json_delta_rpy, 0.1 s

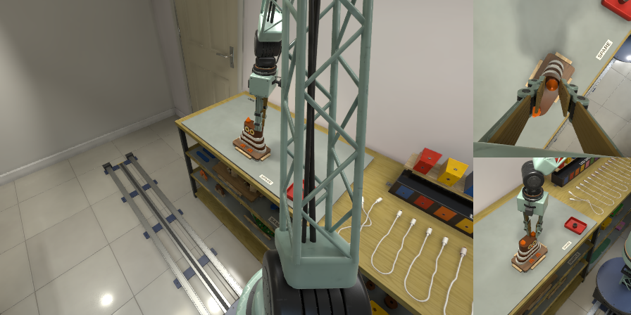R 559 -477 183, 0 0 -100, -40 92 0, 31. Camera 41 154 727, 53 -50 -68, -68 -73 0

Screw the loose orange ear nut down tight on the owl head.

{"arm": {"rotation": {"roll": 0.0, "pitch": 0.0, "yaw": 8.9}}}
